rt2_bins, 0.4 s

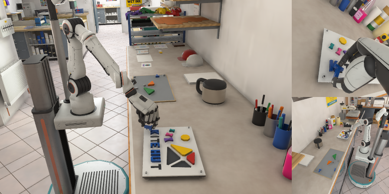R 462 -309 78, 1 0 -100, 87 -48 0, 24, tips 21 35 177, 21 97 178, 9 64 89, -14 61 80, -31 59 72. Base. Camera 378 -1397 764, 6 90 -43, 100 -9 -4

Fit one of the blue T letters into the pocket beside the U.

0 130 45 128 128 129 160 238 128 128 128 128 128 128 128 128 128 128 128 128 128 128 128 128 128 128
